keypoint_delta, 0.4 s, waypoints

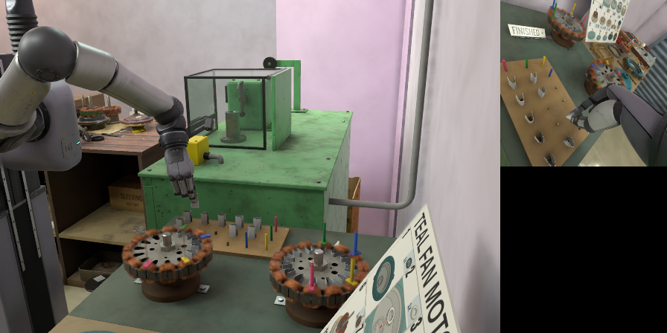R -138 354 889, 18 97 15, 8 14 -99, 1, tips 12 28 105, 13 47 105, 5 37 60, -8 34 53. Base. Camera 449, -1 31 95, 100 3 0

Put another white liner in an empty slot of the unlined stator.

R515456406434488538458491562t500503499i500497499m500500500r500500500 B500500500
